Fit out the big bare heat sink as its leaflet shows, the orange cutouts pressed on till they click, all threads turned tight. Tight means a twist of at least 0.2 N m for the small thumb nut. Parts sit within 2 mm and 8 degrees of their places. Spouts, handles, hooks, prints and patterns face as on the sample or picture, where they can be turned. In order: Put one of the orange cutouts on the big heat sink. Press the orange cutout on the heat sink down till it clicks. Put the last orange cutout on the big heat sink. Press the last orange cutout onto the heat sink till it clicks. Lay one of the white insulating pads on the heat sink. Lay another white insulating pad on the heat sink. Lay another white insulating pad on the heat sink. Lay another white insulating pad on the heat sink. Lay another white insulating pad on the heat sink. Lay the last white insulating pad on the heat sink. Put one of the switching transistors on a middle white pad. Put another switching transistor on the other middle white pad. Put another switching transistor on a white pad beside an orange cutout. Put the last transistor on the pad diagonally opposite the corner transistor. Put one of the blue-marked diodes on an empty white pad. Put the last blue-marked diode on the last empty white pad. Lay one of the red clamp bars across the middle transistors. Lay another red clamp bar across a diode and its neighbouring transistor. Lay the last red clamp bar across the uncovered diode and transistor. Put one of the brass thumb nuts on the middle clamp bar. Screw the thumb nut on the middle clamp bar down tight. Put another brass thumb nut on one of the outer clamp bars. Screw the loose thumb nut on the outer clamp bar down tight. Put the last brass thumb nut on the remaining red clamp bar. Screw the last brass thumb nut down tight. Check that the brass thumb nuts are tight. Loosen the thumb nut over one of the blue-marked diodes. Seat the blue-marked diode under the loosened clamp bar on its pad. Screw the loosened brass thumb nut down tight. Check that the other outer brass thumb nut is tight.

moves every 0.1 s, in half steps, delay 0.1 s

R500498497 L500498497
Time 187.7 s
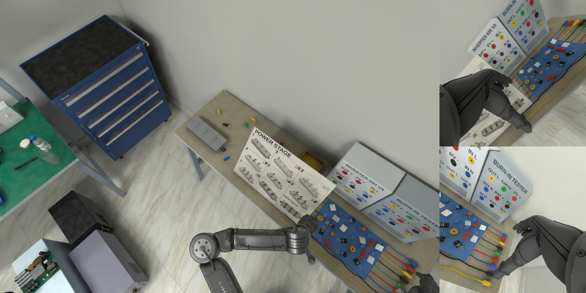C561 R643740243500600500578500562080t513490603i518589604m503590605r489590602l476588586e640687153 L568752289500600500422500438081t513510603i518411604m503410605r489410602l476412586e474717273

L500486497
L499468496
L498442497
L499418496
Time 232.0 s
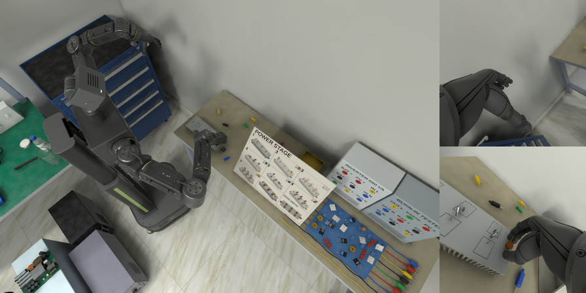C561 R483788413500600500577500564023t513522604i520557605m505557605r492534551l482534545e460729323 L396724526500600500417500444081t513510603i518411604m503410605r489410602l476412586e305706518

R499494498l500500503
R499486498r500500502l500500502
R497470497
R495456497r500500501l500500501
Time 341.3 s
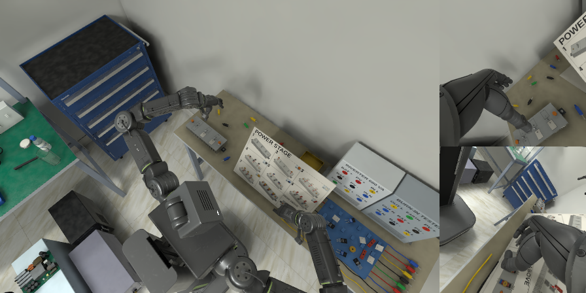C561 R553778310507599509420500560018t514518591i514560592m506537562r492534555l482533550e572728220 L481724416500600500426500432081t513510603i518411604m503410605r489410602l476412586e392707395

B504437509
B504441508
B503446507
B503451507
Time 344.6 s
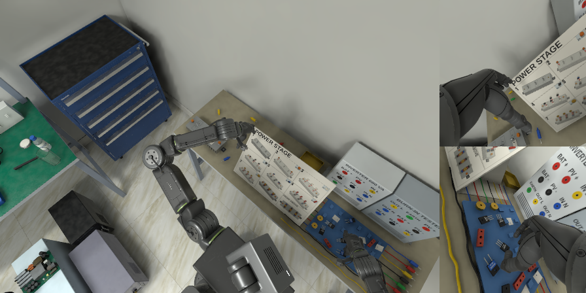C561 R616785281505600498524500597019t514517590i514561592m506537562r492534555l482533550e614730184 L515724380500600500430500429081t513510603i518411604m503410605r489410602l476412586e428707354

R556514510502582501500
R556512508502582501500
R555512507502582501500
R555514507502582501500
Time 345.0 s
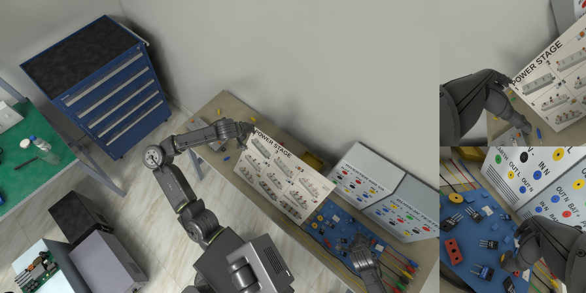C561 R625787282503600497561500579019t514517590i514561592m506537562r492534555l482533550e616732190 L515724380500600500430500429081t513510603i518411604m503410605r489410602l476412586e428707354

R554514509502582501500
R554514509503580499500e516508566
R551514510503580499500e520478572
R547514508503576499500e522440582
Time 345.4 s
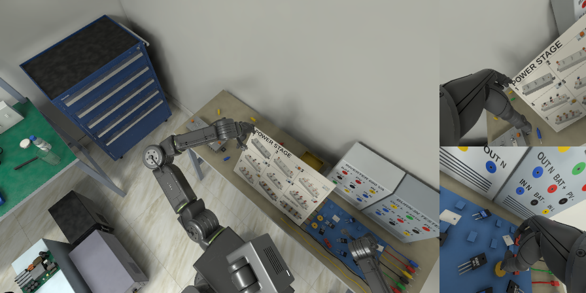C561 R635790284500600498593501537019t514517590i514561592m506537562r492534555l482533550e619735199 L515724380500600500430500429081t513510603i518411604m503410605r489410602l476412586e428707354

R544510506503568499500e518428580
R533504501501546498500e510446556
Re505468531
hold
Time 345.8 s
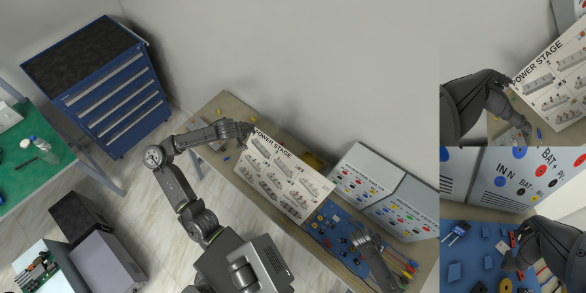C561 R642792285500600500600500502019t514517590i514561592m506537562r492534555l482533550e622725211 L515724380500600499430500429081t513510603i518411604m503410605r489410602l476412586e428707354

hold
R498498499
R498500499500500500500
R498508499
R499516497e501500507
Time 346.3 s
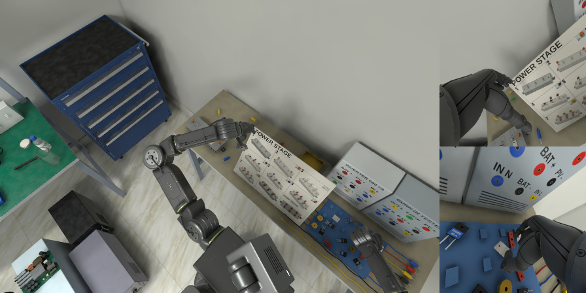C561 R642792285500600500600500501019t514517590i514561592m506537562r492534555l482533550e622724212 L515724380500600500430500429081t513510603i518411604m503410605r489410602l476412586e428707354

R499526497e502496514
R499530497e502492519
R498530499e503496521
R498526499e501498516
